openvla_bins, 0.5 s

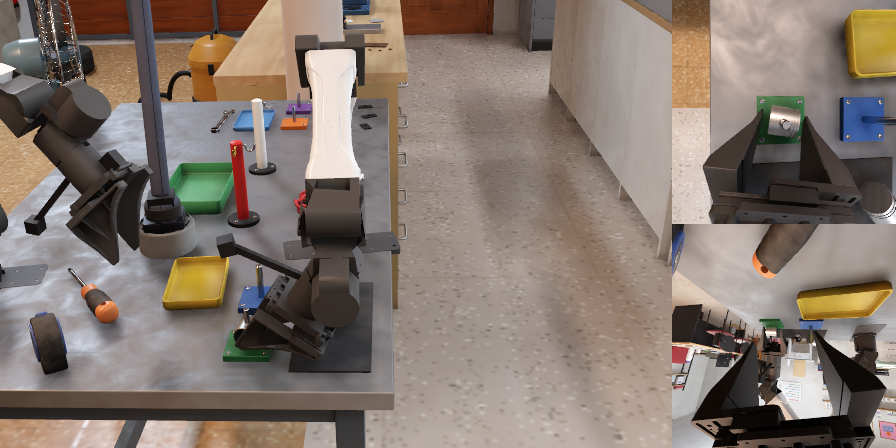R -311 37 1114, 66 74 10, 12 -24 96, 75. L -121 148 1061, -49 72 49, 23 -44 87, 52. Camera 1475, -4 -90 -44

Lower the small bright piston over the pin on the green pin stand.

128 128 128 128 128 128 255 131 103 116 128 128 127 175
